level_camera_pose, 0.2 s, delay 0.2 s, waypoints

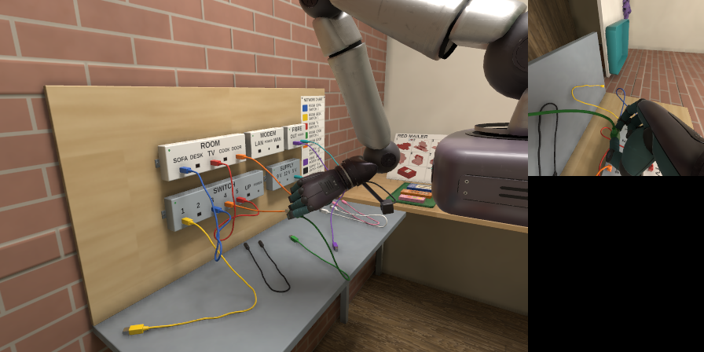R 60 262 683, -59 60 54, -67 0 -74, 3, tips 18 34 106, 18 60 109, 6 45 63, -10 42 56, -22 41 51. Base. Camera 1278, -1 24 97, 100 4 0
R515566421441560554433500426003t500500500i500500500m500500500r500500500l500500500 B500500500

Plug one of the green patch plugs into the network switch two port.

R487563420440562551435500424000t503525482i506474479m500499501r500499500l501499501
